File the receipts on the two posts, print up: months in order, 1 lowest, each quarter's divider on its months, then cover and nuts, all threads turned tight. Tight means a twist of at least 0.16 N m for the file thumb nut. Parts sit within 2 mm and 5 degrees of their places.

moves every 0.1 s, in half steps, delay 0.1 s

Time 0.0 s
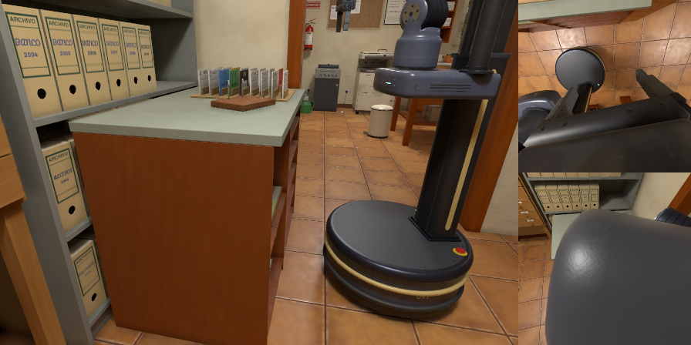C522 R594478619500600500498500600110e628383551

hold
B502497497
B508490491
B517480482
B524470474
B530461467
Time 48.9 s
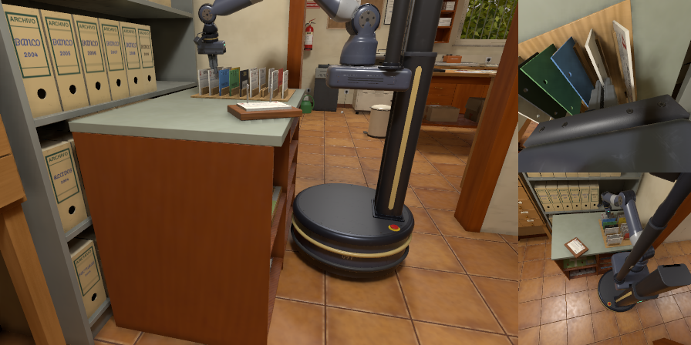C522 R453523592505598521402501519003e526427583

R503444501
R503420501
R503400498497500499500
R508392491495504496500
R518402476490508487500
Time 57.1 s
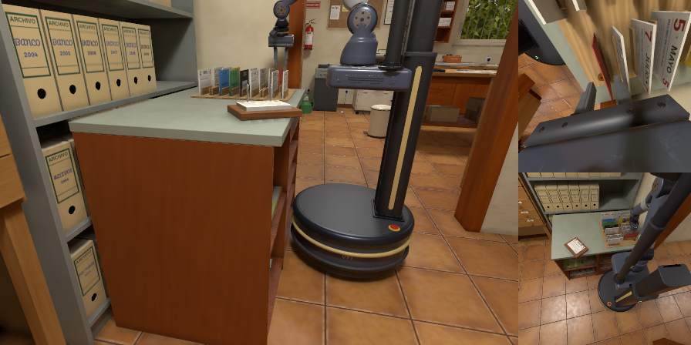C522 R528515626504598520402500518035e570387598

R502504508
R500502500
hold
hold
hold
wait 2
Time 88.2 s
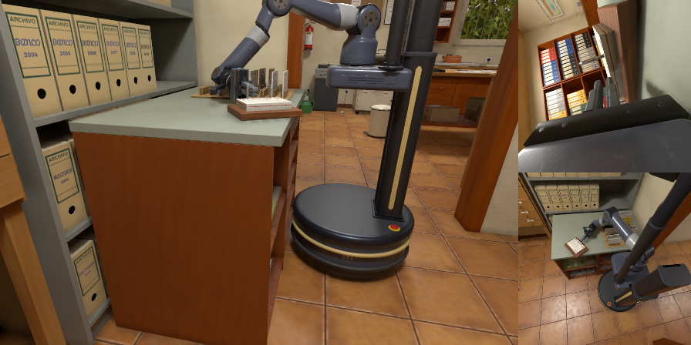C522 R502532502558516420491599514010e519458563

R522480561523480528500
R523474572524480530500
R526470577527478531500
R526468577527478531500
R525468578527478531500
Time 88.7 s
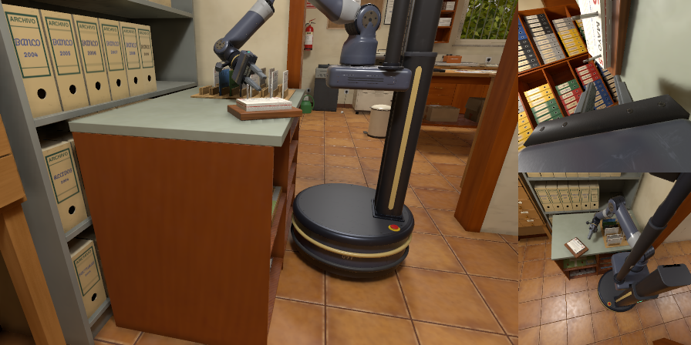C522 R507526520562549439461587530036e524435568

R524468581527478531500
R524468581527476531500
R522468582527476531500
R521470580525478532500
R519476581525478532500
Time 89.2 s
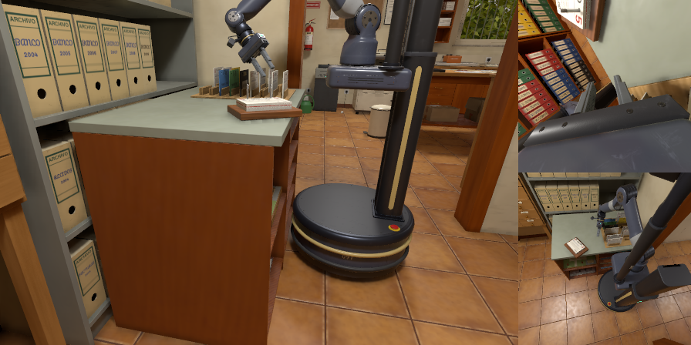C522 R513517544551581469429559537036e540408573

R519484581527478531500
R519492581527478531500
R519498581526478529500
R518500579527480531500
R516500579527480531500
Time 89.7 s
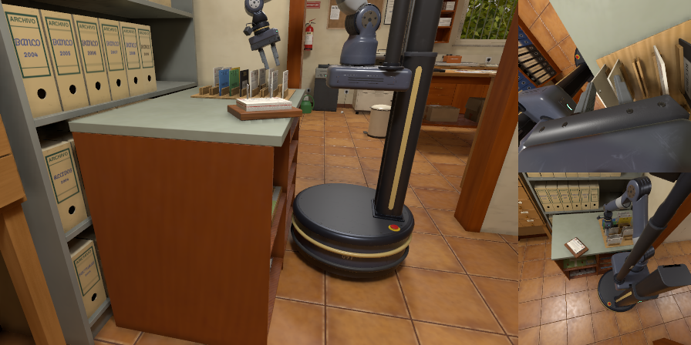C522 R517515564531595496410531532036e553397576

R514500568526480529500
R509500555525480527500
R506498538519484521500
R504500523513490514500
R503502512
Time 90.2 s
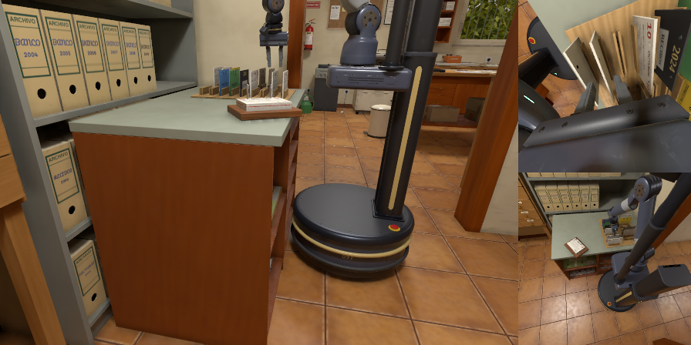C522 R519515579505598520402501519036e565389577

R502502503
R501502502501500502500
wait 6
R500500500
hold
hold
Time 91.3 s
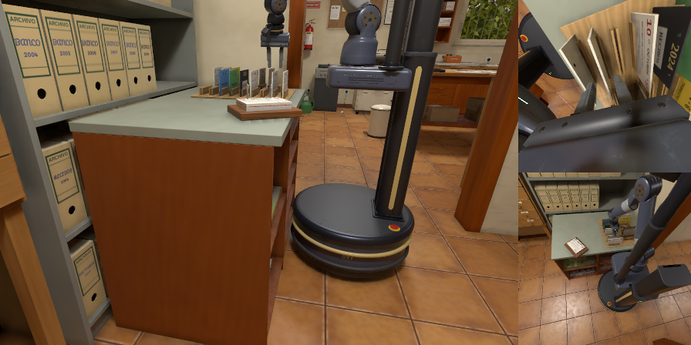C522 R519516579504598521402500519036e565389577

hold
R502514503500500500490
R503530505500500500482
R504532502
R503526501500500500486
R503516501
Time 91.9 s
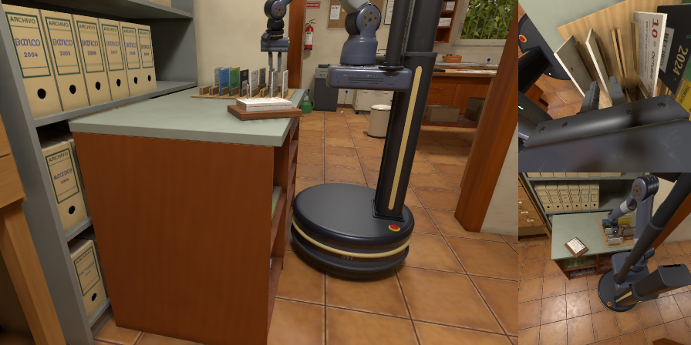C522 R519521580504598521402500519018e561391577

R501508502500500500488
hold
hold
hold
R501496502
R501482502
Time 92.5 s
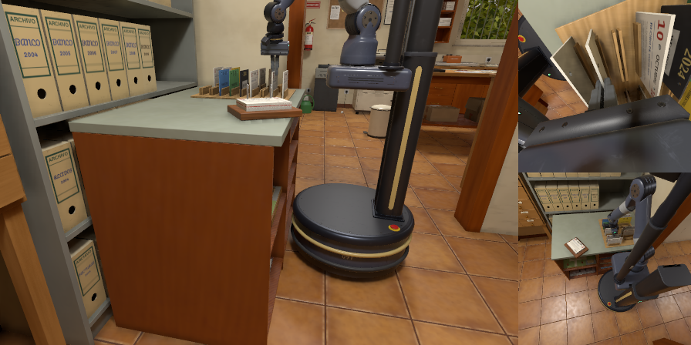C522 R519523580504598521402500519003e559393576

R501462502
R502434499498500501500
R502410496496502498500
R501400486491506489500
R499400470484512481500
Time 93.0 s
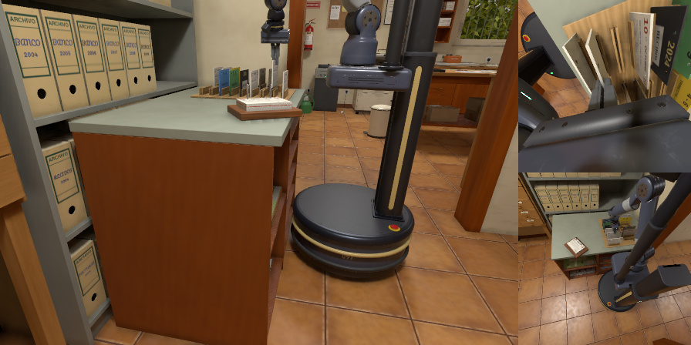C522 R519507579506598519402502520003e573386579

R496410449479516475500
R494428434476520470500
R490458423474520467500
R488482416472520468500
R487496415472522468500
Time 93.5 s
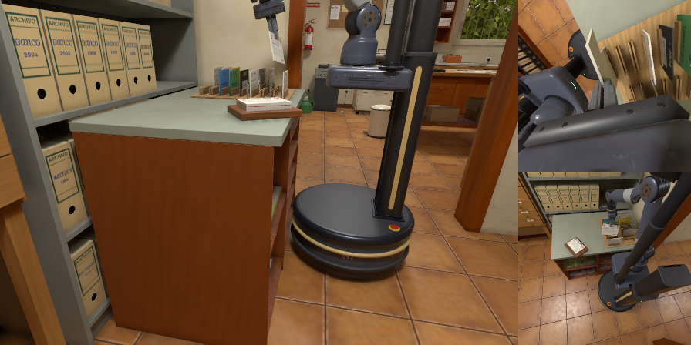C522 R518488564529596499409528531003e571386579

R487504415472522468500
R486516413472522468500
R486528413472522468500
R486542413472522468500
R486554416472522468500
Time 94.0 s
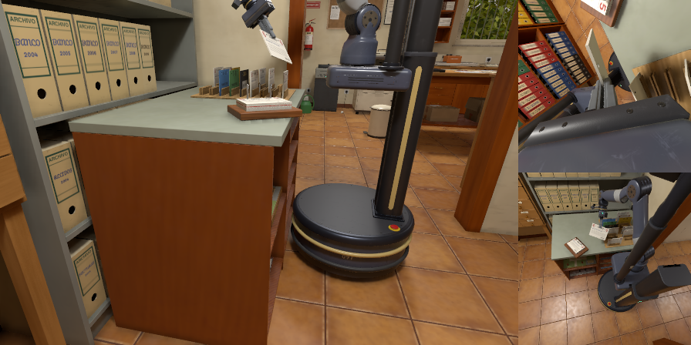C522 R515491541553579468430562536003e552397574

R484558417472522468500
R483562415472522468500
R483562415473522469500
R483562415473524469500
R482562418472524468500
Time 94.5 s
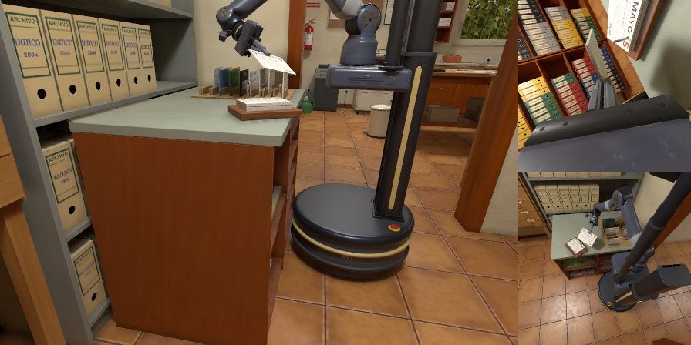C522 R510508515564546438462589527003e530424566

R482558421472522468500
R483548431473522469500
R487538445477520472500
R492528463482516478500
R496520477488512484500
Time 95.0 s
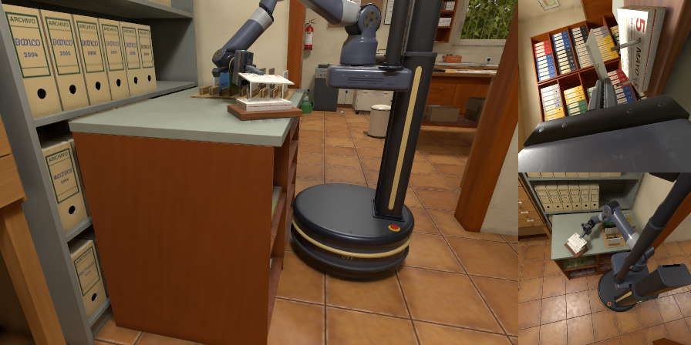C522 R505520497560514421490599510003e522446560

R499510491
R502506499
hold
hold
hold
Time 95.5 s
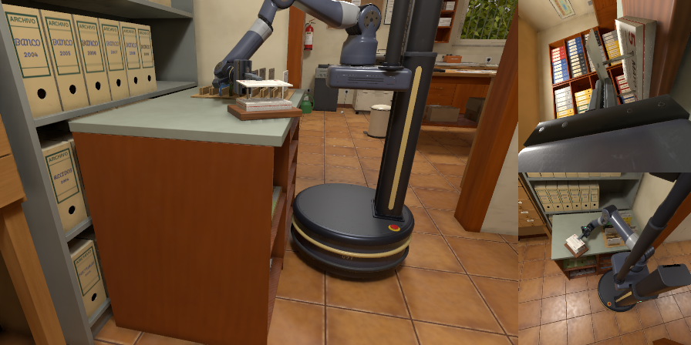C522 R504523494556506417498600506003e521452559

R503500501
R503502501
R502504499
R502506499
R503508501
R504510502
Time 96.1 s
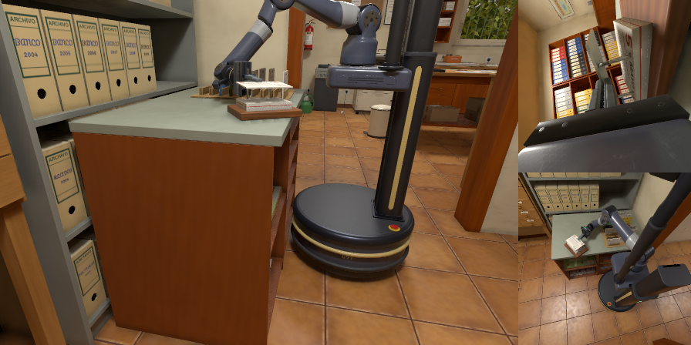C522 R504525494556506418498600506003e520454559

R503506501
hold
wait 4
R504498502
hold
hold
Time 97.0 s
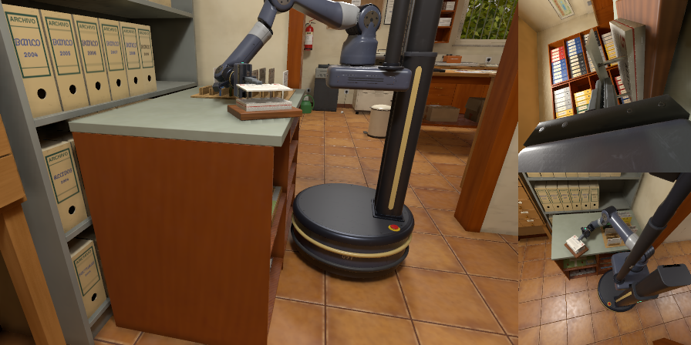C522 R505526494556506417498600506003e520455559

hold
R501506502
R501514502501500502500
R503518501504500502500
R503520501505500501500
R503526501506500503500
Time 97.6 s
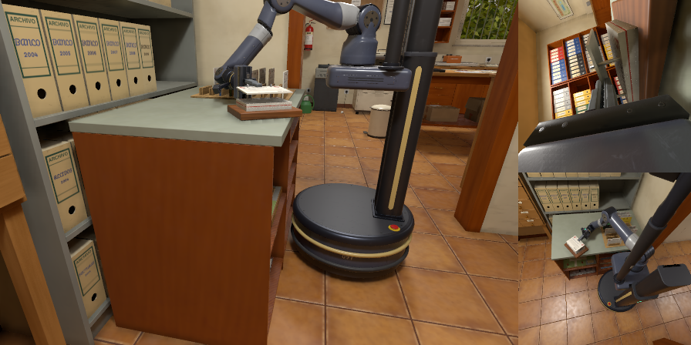C522 R505528494556506418498600506003e520456559

R503530501507500505510
R501510502502500503506
hold
hold
hold
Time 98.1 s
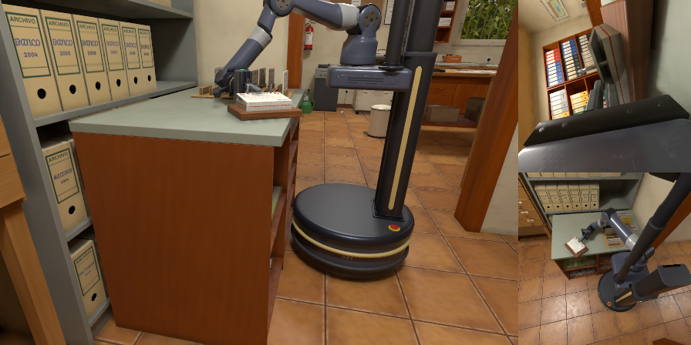C522 R505533494556510418496599510008e520458558

R498498508
R493496516
R486494524
R484494532501498502500
R488492544508494509500
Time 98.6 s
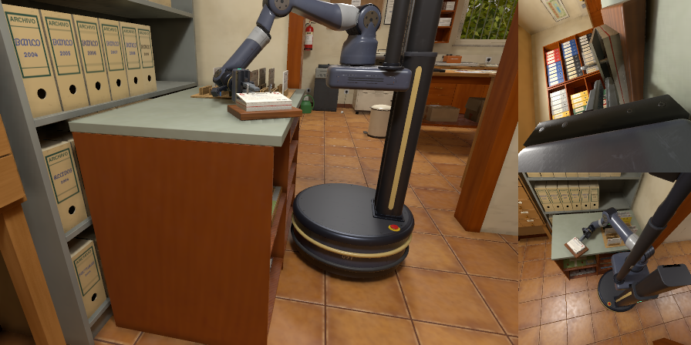C522 R502532499556511418496599510008e519459562

R492486553515488517528
R492476574520484523500
R489472592522482526500
R488468602522482526500
R486468603521482525500
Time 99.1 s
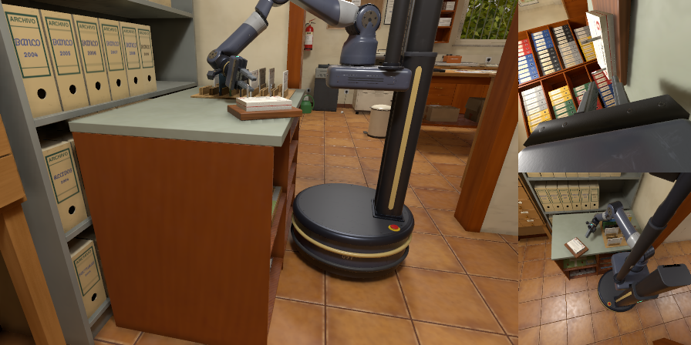C522 R498527517562534429475594523033e519447569

R486466603519482524500
R485466606520484523500
R486466608520484523500
R485466606520482523500
R484466604520482523500
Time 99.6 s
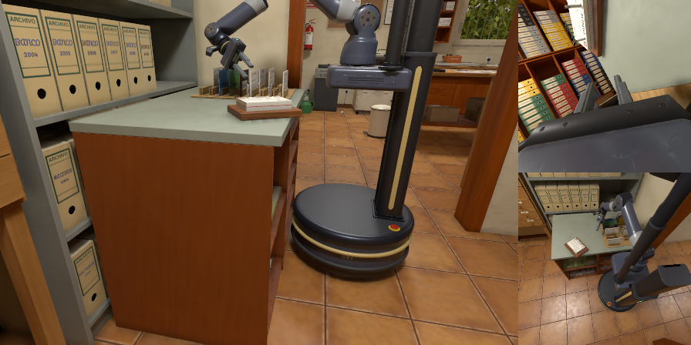C522 R493517549560561449449579535036e525429582

R483468607520482523500
R482476608520482523500
R481480611521482525500
R480488613522482526500
R480494613521482525500
